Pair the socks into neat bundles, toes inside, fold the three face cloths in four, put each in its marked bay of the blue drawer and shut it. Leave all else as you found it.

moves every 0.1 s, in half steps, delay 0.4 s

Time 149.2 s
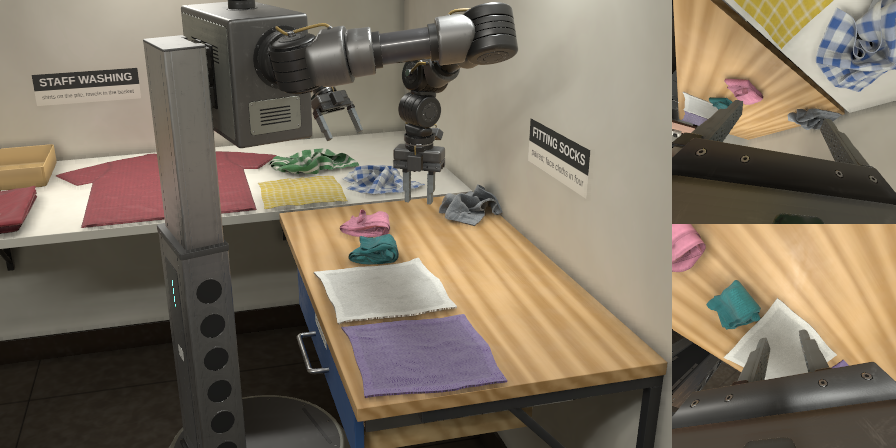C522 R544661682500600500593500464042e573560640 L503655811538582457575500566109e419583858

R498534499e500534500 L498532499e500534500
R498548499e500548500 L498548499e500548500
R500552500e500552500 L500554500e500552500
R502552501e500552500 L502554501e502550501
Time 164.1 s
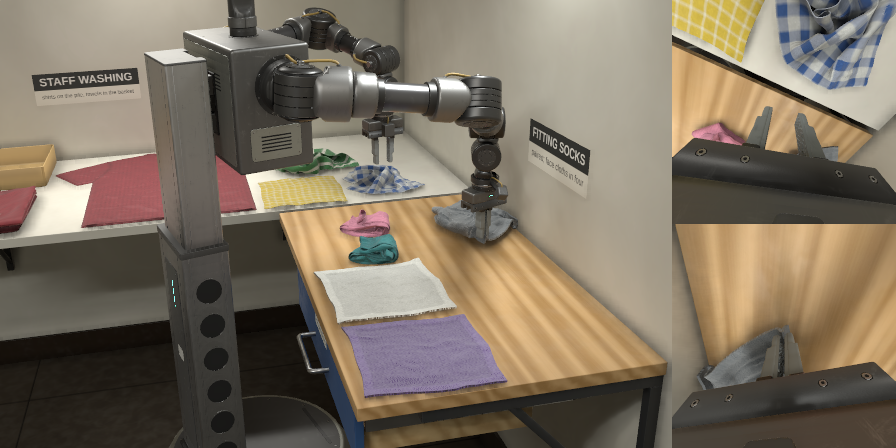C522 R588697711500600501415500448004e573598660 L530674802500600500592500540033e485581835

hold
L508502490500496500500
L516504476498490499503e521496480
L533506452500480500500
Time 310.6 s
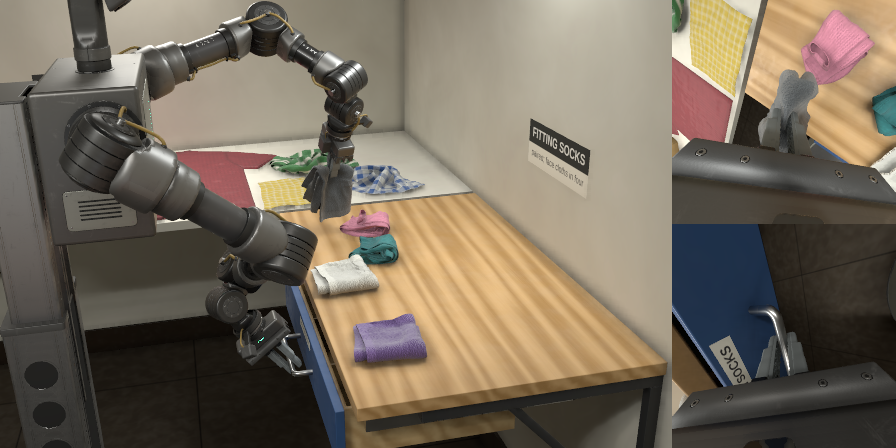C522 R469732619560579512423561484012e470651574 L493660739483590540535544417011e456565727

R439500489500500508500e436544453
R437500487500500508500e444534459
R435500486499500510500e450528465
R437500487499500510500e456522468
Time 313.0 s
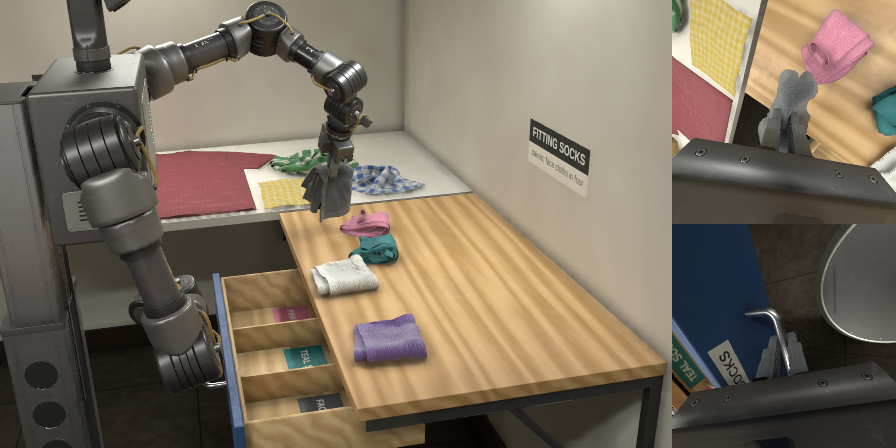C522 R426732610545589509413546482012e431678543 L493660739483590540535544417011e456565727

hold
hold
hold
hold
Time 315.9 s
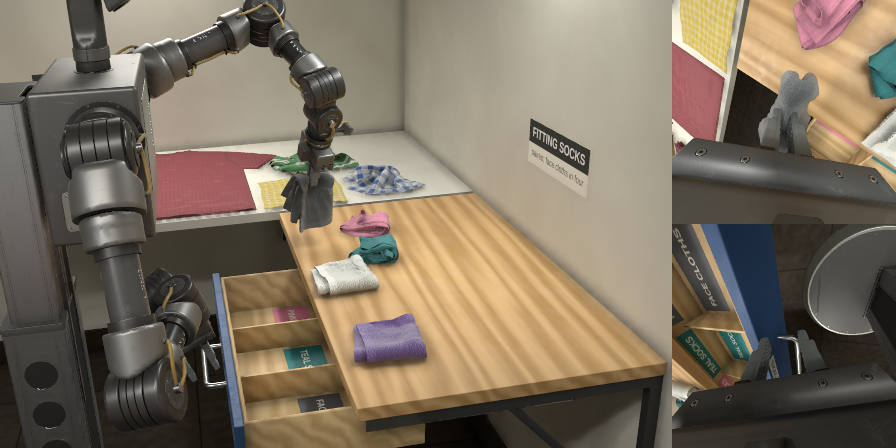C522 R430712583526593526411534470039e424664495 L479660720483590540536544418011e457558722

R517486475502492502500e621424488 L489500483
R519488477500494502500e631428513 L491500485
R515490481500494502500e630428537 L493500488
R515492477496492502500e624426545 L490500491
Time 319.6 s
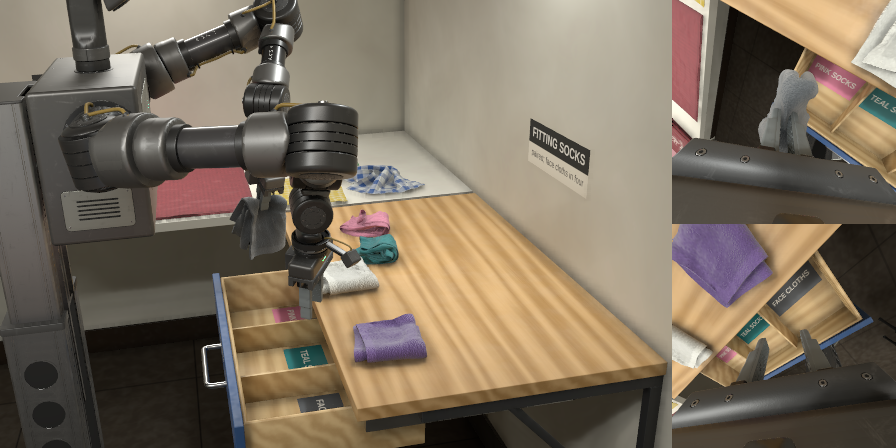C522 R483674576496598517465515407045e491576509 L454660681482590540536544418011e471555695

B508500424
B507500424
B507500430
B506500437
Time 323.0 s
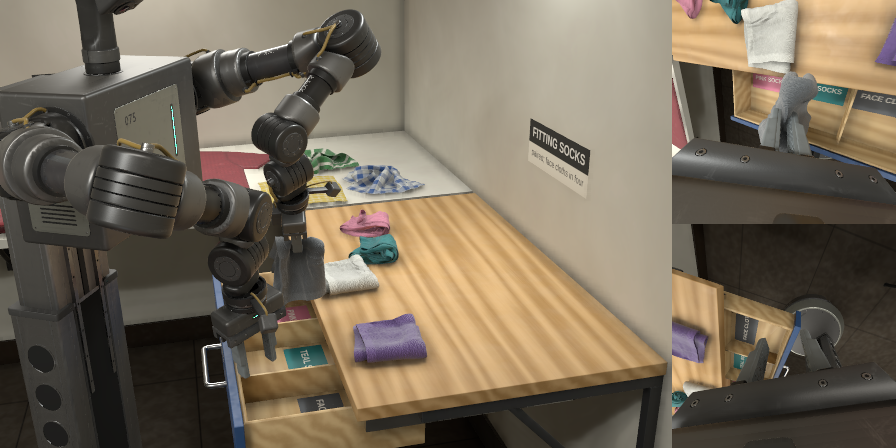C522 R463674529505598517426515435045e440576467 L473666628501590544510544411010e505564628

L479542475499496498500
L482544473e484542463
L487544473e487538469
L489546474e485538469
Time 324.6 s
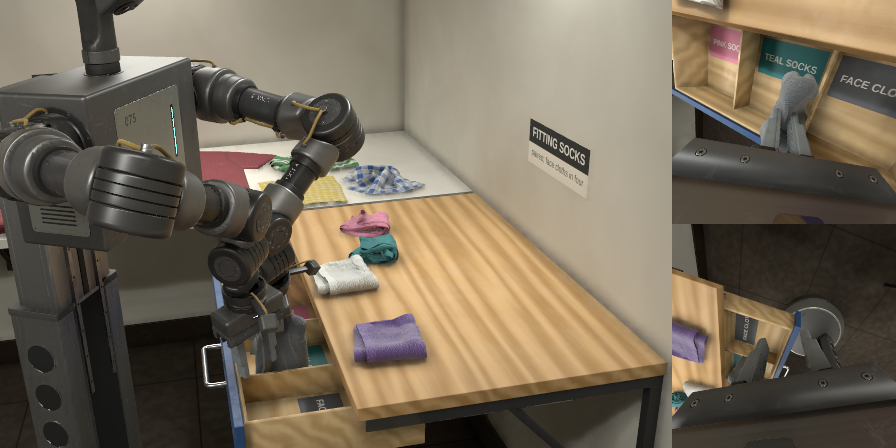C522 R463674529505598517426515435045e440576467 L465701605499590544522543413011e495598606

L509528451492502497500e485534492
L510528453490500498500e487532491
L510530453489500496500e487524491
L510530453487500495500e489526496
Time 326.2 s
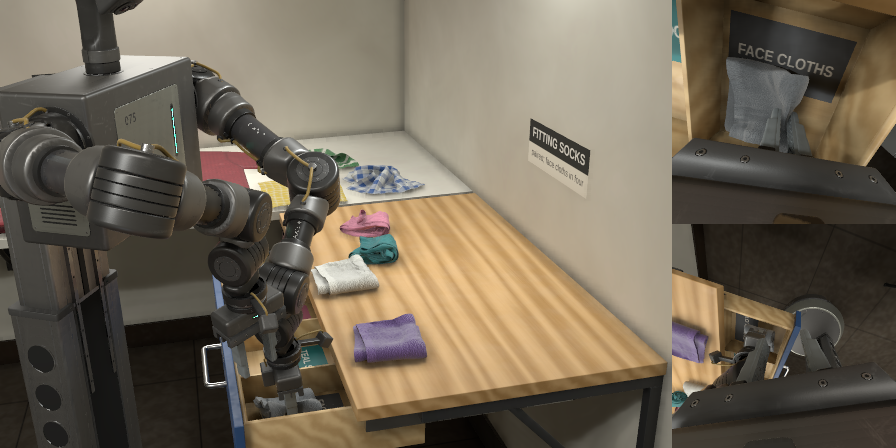C522 R463674529505598517426515435045e440576467 L472727569506599514521512403010e486625607

hold
hold
hold
hold
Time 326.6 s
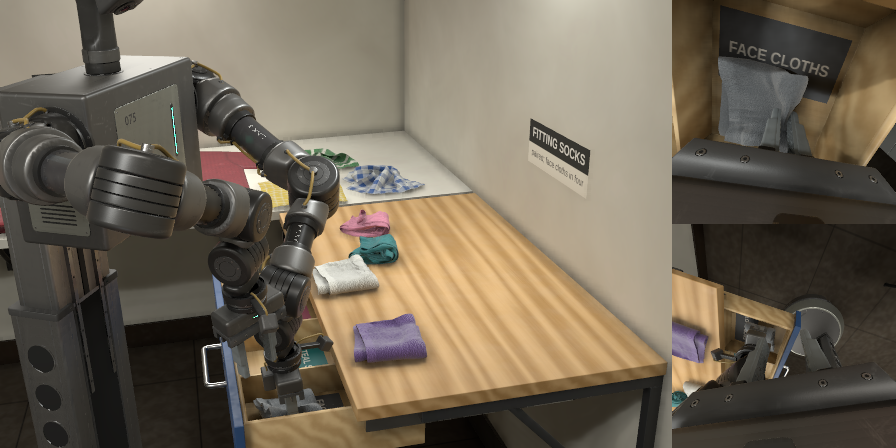C522 R463674529505598517426515435045e440576467 L472728569506599512521510403010e486625607

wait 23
L502500495496500500513
L502502490492502497523
L503502487490502498500
L503502487490500498517e508508516
L503502487490500498500e507512519
L502504490490500498500e507508514
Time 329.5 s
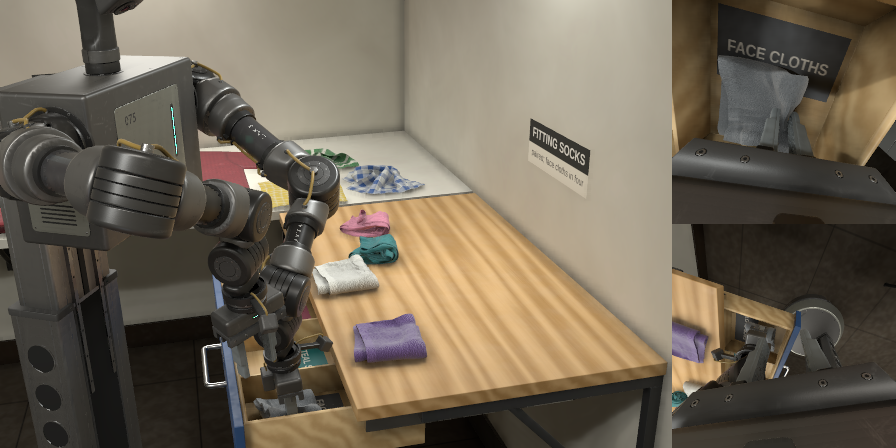C522 R463674529505598517426515435045e440576467 L472728568507599509521508402027e486625607

Le506500508
hold
L502498499
hold
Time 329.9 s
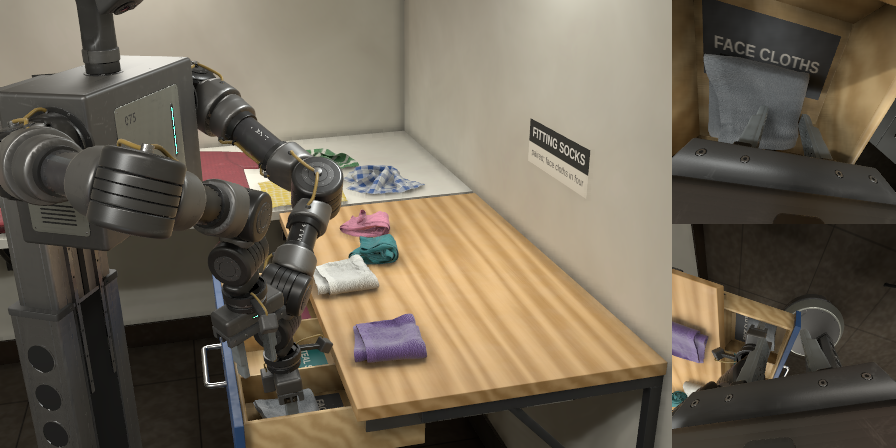C522 R463674529505598517426515435045e440576467 L473729565508600503520501402044e488627610

hold
L498488501
L498472501
L500442500
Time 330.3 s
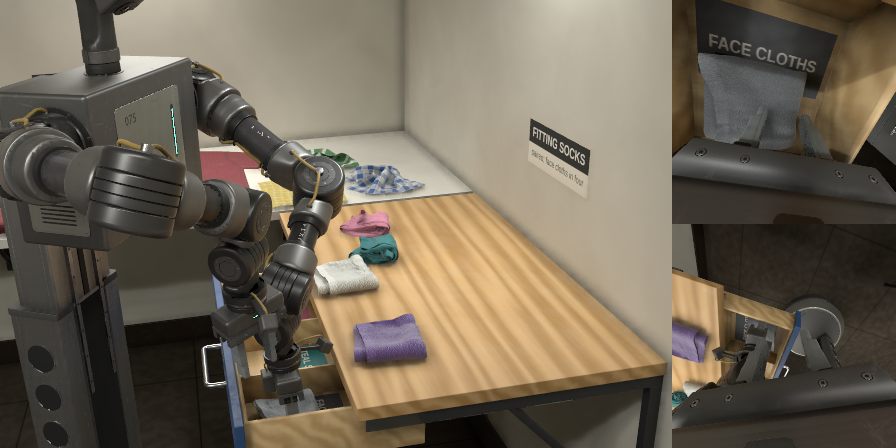C522 R463674529505598517426515435045e440576467 L473729565508600502520500402044e488626610

L501418502
L501406506
L501404515503500501500e530426501
L503408528504500500500e529400495
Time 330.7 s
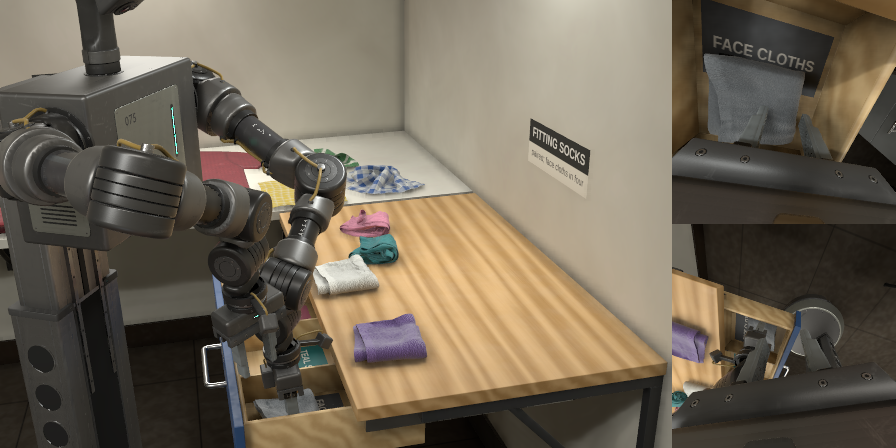C522 R463674529505598517426515435045e440576467 L473723565508600502520500402044e490623611

L502414541505500502500e527398500
L506424557507500501500e529414519
L511434568508500503500e531416532
L519448580508500503500e529430541
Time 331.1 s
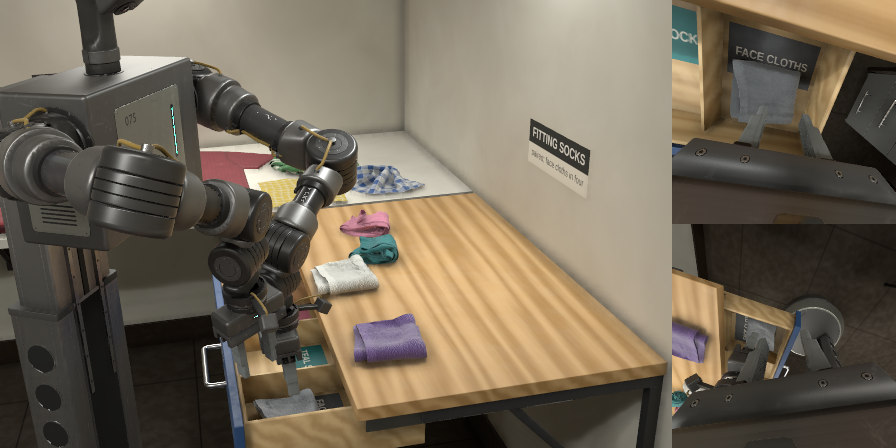C522 R463674529505598517426515435045e440576467 L473704568508600502520501402044e496608611

R501500502 L525456586508498503500
R509500509500496500500 L530464588507498501500
R518506518500490500500 L533474589508500503500
R542506535501482497500 L535478590508500503500
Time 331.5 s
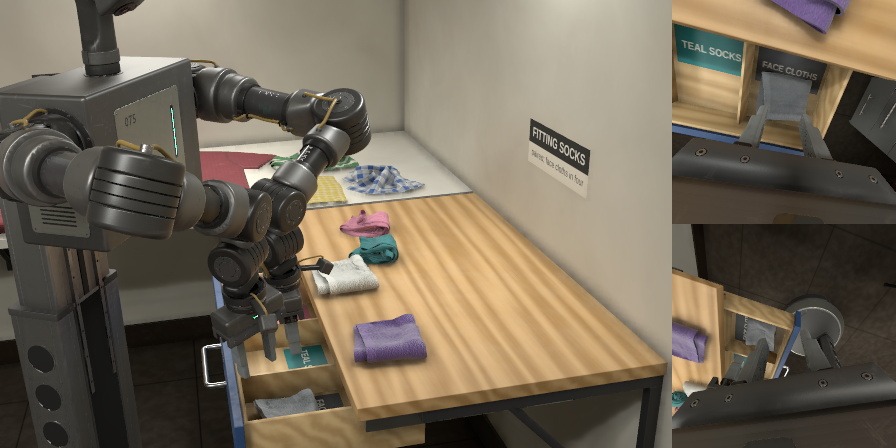C522 R463674529505598517426515435045e440576467 L475690581508599507520505402044e502591617

R560508549500474496500 L535482590
R569510558502470495500 L536488591505498502500e523480582
R569508559503470496500 L537492593506498504500e519480584
R569510558503470496500 L533498591507496505500
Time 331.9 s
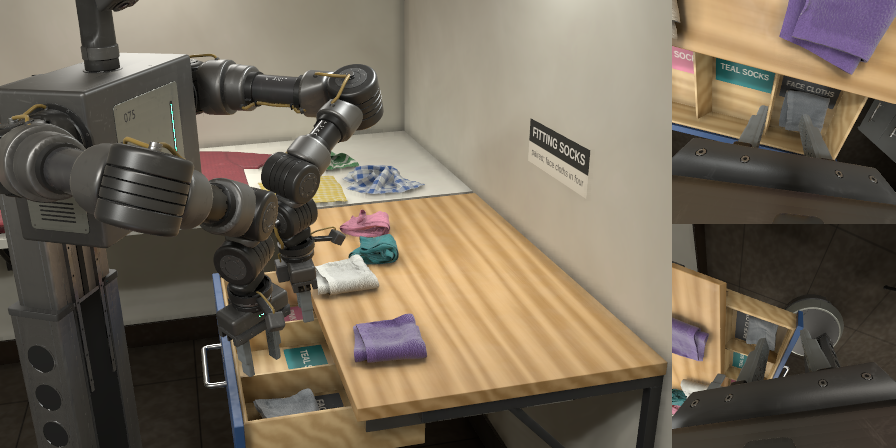C522 R467675532504598517430515430045e444576471 L482684598506599512521510403044e509585631

R570508557502468495500 L533498591505496506500
R566512557502468495500 L533502591505494506500
R569508558502470495500 L535500590505494506500
R569510558500470496500 L536502591505494506500
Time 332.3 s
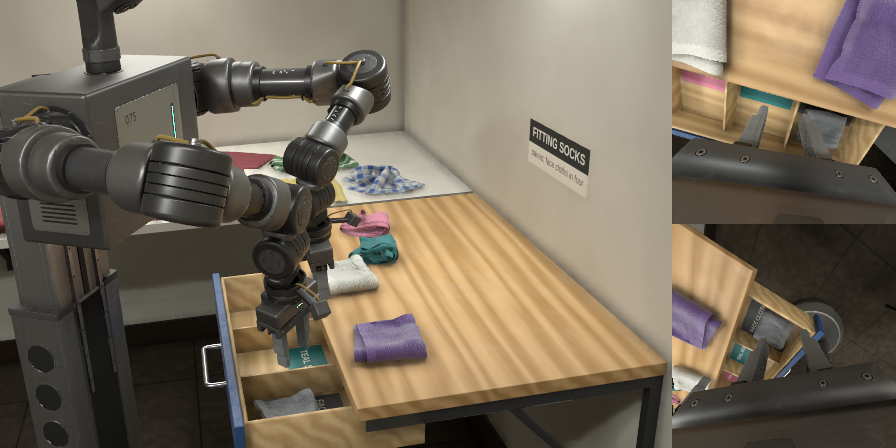C522 R481677544503598520447518417045e455578482 L489682617504599515522514403044e513581649

R569510558500470496500e539506579 L536502591505494506500
R567510559502470495500e535504581 L536504591504494505500e488492593
R566510557502470495500 L533504584503496505500e484494581
R568508556502470495500 L527502565503496505500e487492560
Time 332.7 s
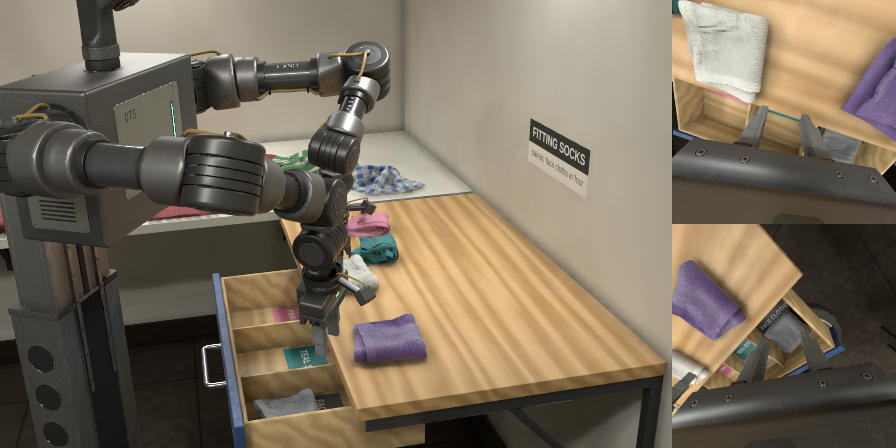C522 R495679555501598521467520408045e464581496 L496683635499598519525518405044e514581669

R568512556502470495500 L516502541
R569510555502470495500 L509500518
R566510552502470495500
R550506542501478497500
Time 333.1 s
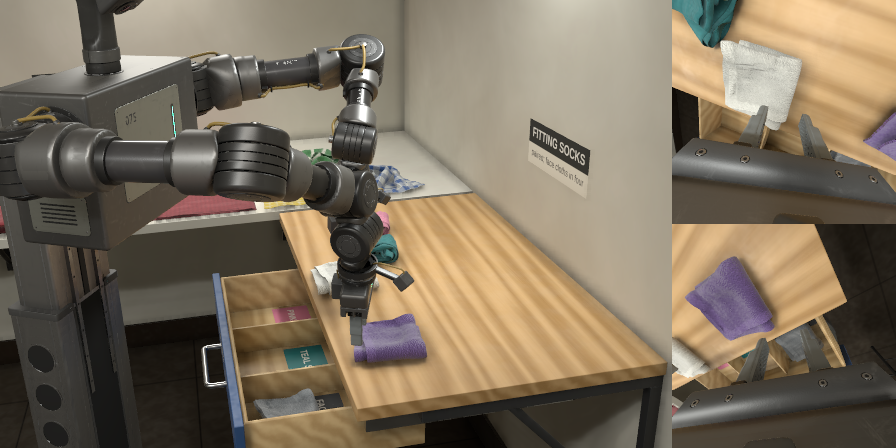C522 R508681567499598522488521403045e470582514 L503684652494598521527522406044e512580686

R531504527501486497500
R514502511
hold
hold
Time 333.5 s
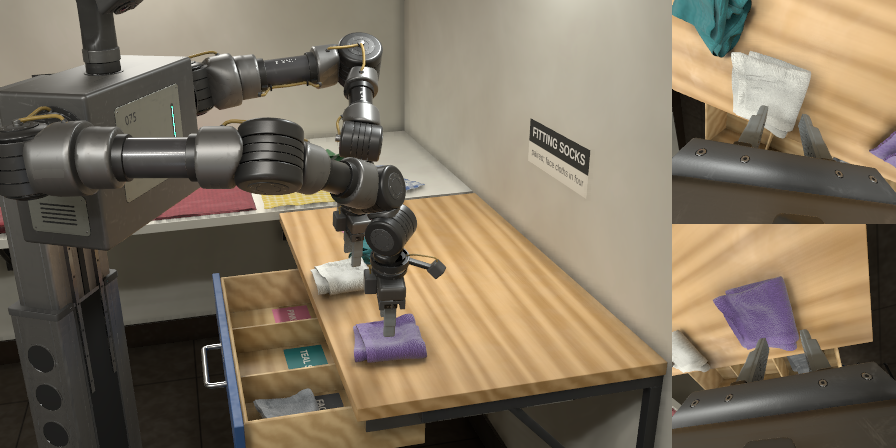C522 R521683578497597523508523403045e474586533 L504684654494598521528522407044e511580688

hold
hold
R500506500
R500514500499500498503
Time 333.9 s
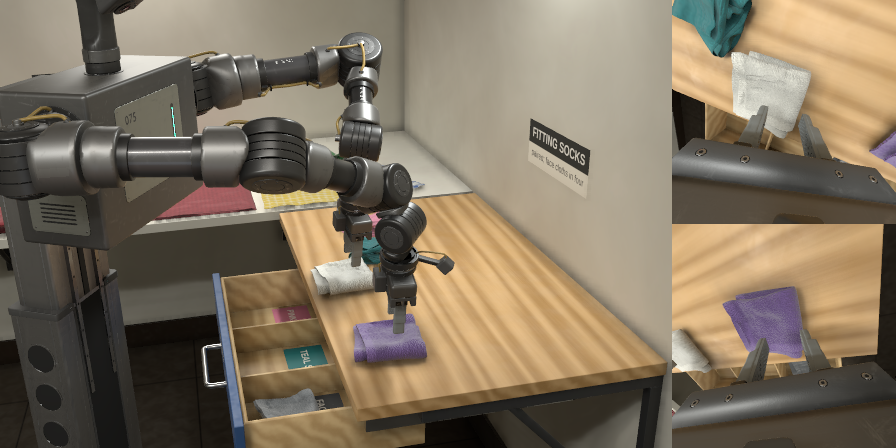C522 R523684579497597523511523403045e474587536 L504684654494598521528522407044e511580688

R497530499
R496542500498500501500e499542512
R496550502498500501500e496548515
R496550502
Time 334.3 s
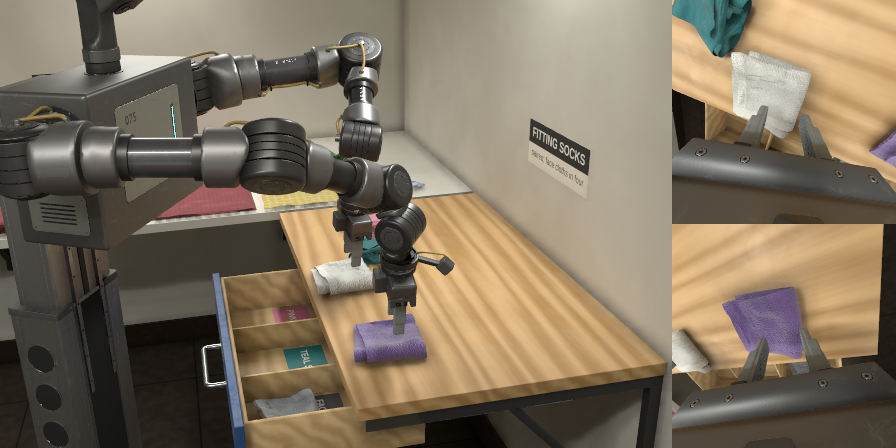C522 R523685579498597522511523403045e474588536 L504684654494598521528522407044e511580688

R499550498
R500546500e493548517
R498538501e495540516
R498524501
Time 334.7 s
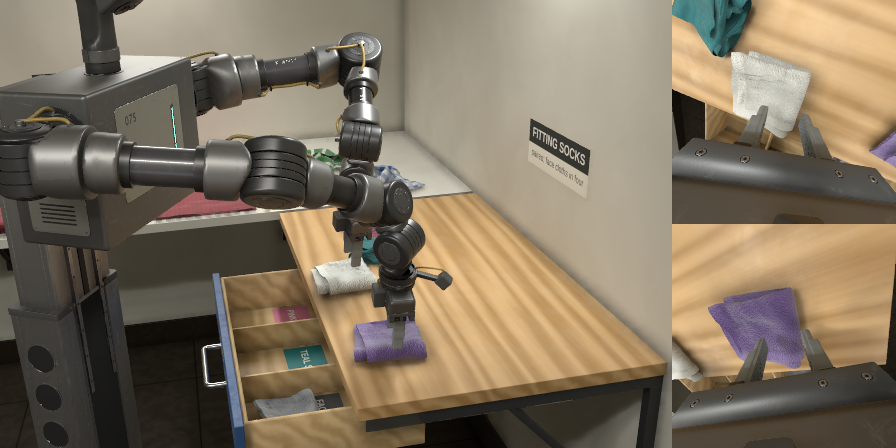C522 R522694579497598522511522403048e473596539 L504684654494598521528522407044e511580688

R499510498
R499504498
hold
hold
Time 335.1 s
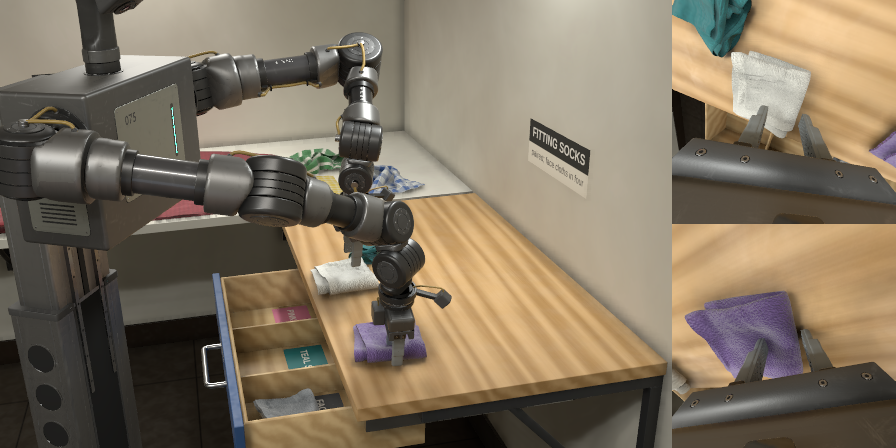C522 R522702579497598522511522403048e472604542 L504684654494598521528522407044e511579688

R499502503503500501494
R500502504505500502488
R499502507509500500500
R498502510510500502485
R499502507512500501500
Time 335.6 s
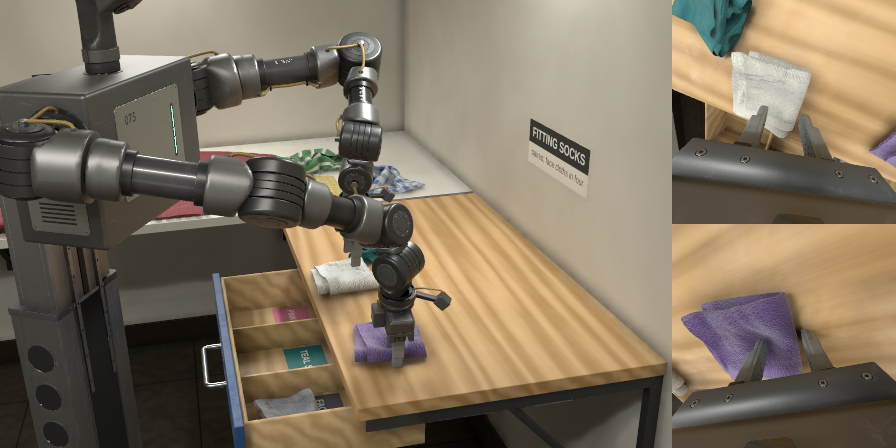C522 R522702579498597522511522403048e472604541 L504684654494598521528522407044e511580688

R499502507514500502494
R497502508516500501500
R497502508517500503493
R498500510517500503500
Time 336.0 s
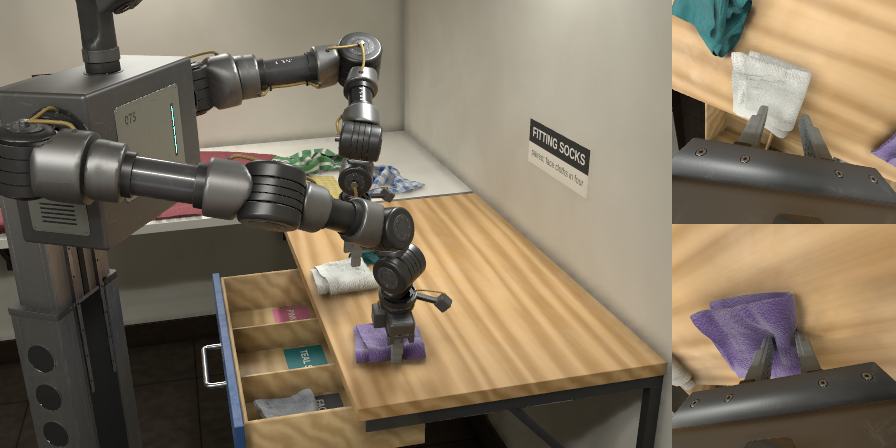C522 R522702581497596529511529405030e472605539 L504684654494598521528522407044e511580688

R499500507516500501490
R499500507
R497500504
R497500504501500502500
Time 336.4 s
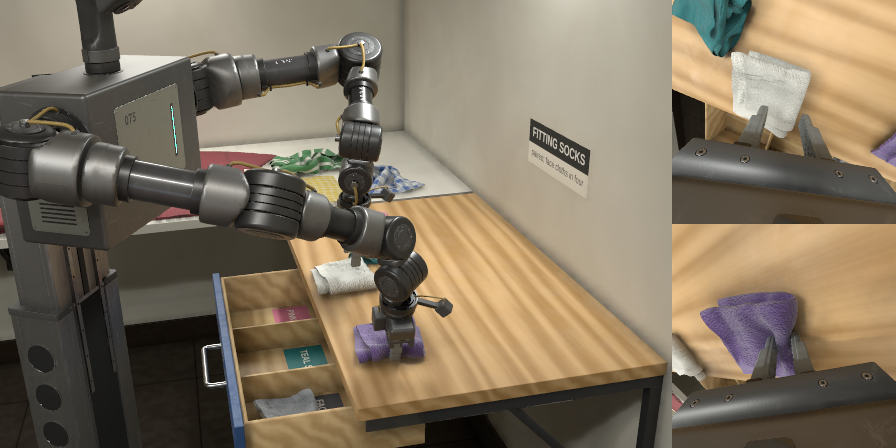C522 R522701582495592539510540409020e472607535 L504684654494598521528522407044e511580688

hold
hold
R498502501500500500490
hold
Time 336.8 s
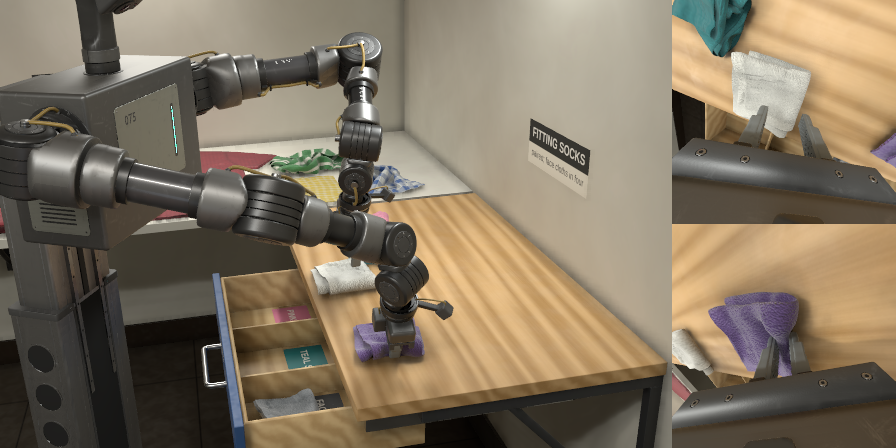C522 R522701583495590543510544411015e471608533 L504684654494598521528522407044e511580688

R498502501500500500493
R500502500500498500493
R499502498500498500493
hold
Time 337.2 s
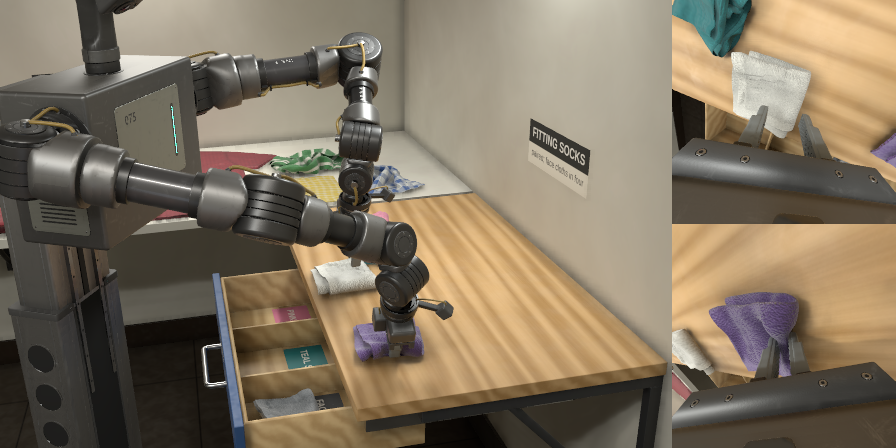C522 R522701583495590544510544411013e471608533 L504684654494598521528522407044e511580688

hold
hold
R498494501
R499484503
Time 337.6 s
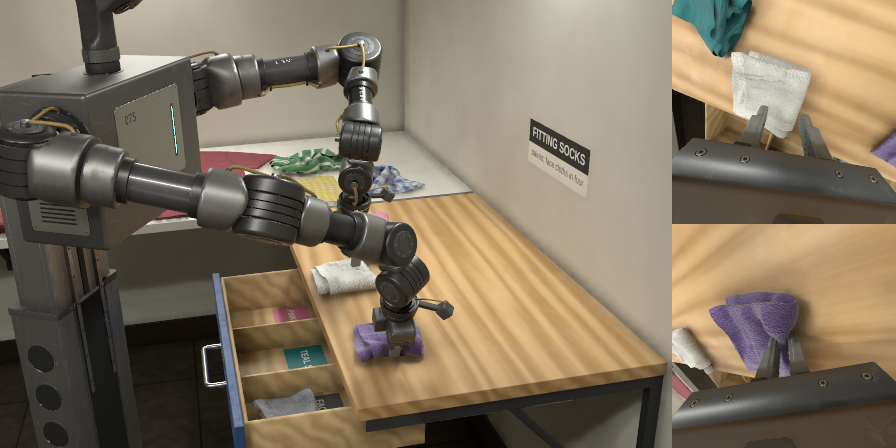C522 R522701583495590544511544411013e471608533 L504684654494598521528522407044e511580688

R498464505
R497448508
R499438512
R497440517
R500442522
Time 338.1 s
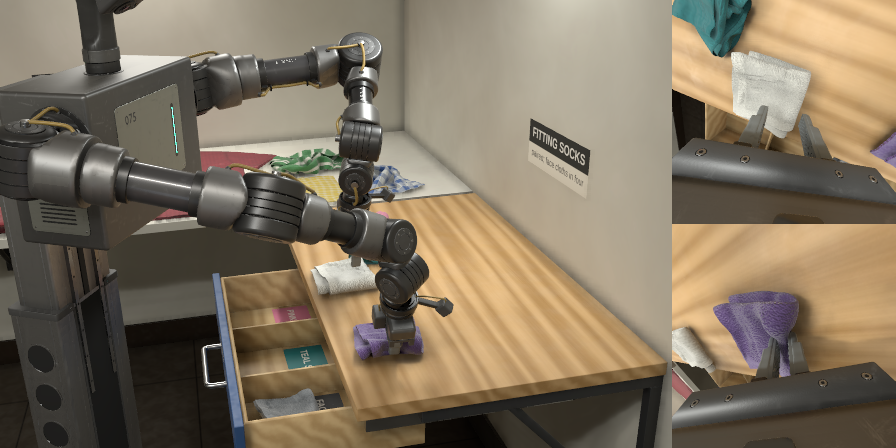C522 R522698584495590543511544411013e472605532 L504684654494598521528522407044e511580688

R499444525
R497444530
R493446530
R489446528
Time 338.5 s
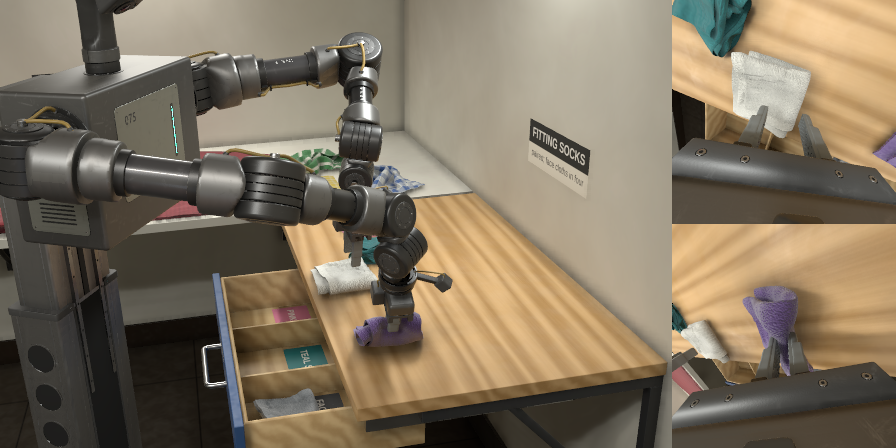C522 R522686587495590543511544411013e473597529 L504684654494598521528522407044e511580688

R482446522
R475446517
R471452514
R474464511
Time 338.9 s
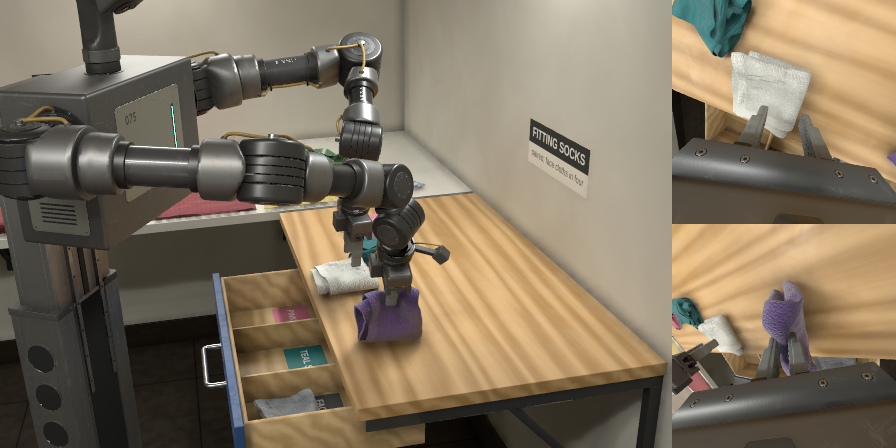C522 R520675593495590543511544411013e473590530 L504684654494598521528522407044e511580688

R482478504
R492488502
R498496501
hold
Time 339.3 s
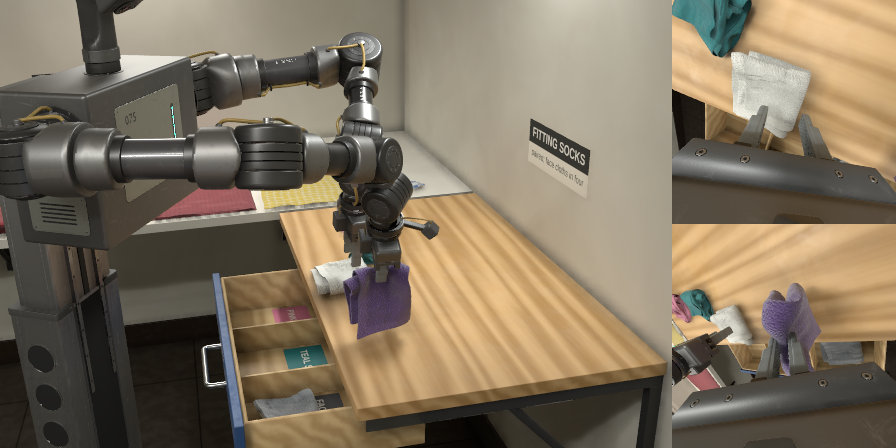C522 R515665596495590543511544411013e473584526 L504684654494598521528522407044e511580688

hold
hold
hold
hold
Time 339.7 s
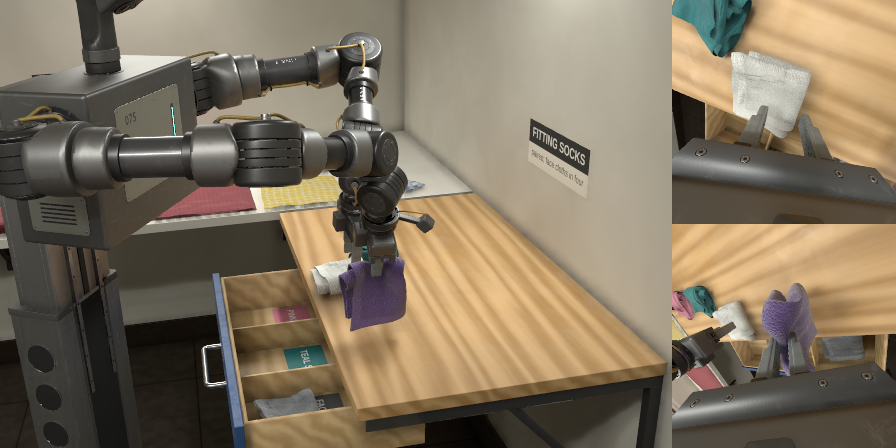C522 R514664596495590544511544411013e473583525 L504684654494598521528522407044e511580688

hold
hold
hold
hold
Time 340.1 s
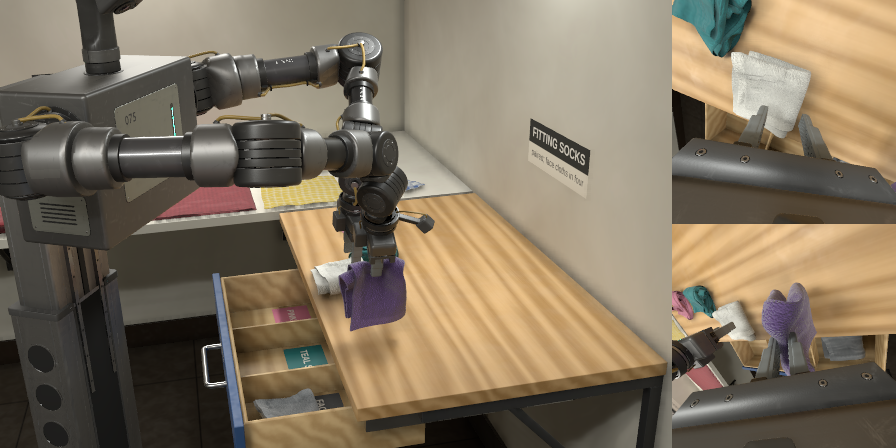C522 R514664596495590544511544411013e473583525 L504684654494598521528522407044e511580688

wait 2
R491498500
R483498502
R468500502
R453502505501498497500
R446502504501496497500
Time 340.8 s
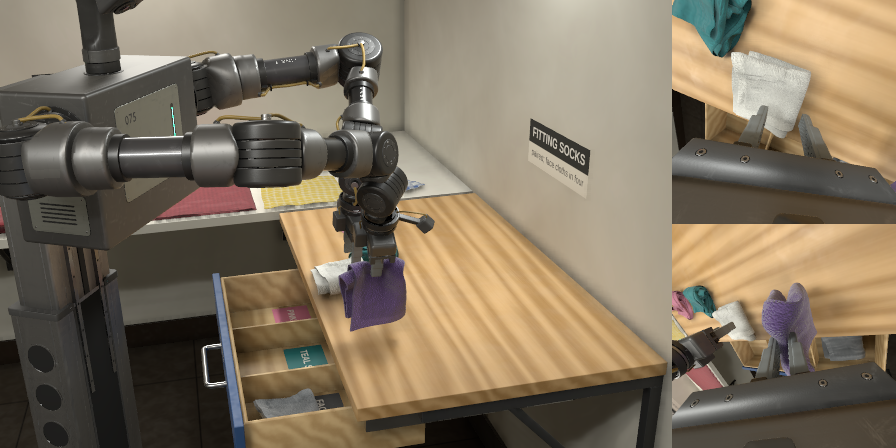C522 R514664596495590543511544411013e473583525 L504684654494598521528522407044e511580688

R445502505501496497500
R445506507501496497500
R446506509
R447508510501496497500
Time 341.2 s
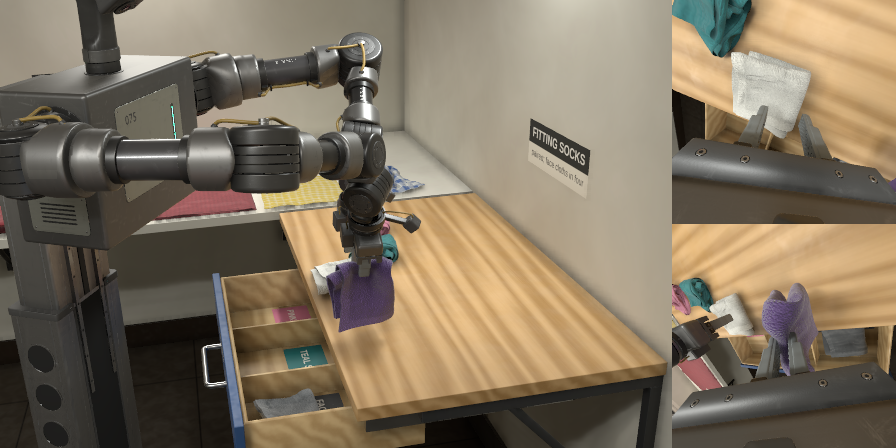C522 R506664597496590544513544411013e472584519 L504684654494598521528522407044e511580688

R446510509
R447512510501496497500e499508489
R447512510501496497500e499504494
R450514511500496496500
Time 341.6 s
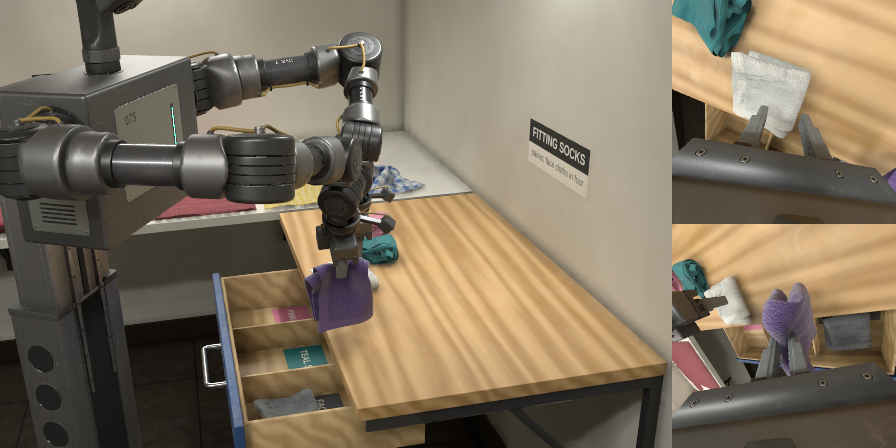C522 R495665599497590544515544411013e471585515 L504684654494598521528522407044e511580688

R451514513500496496500
R450518516501496497500
R452520517501496497500
R458526519
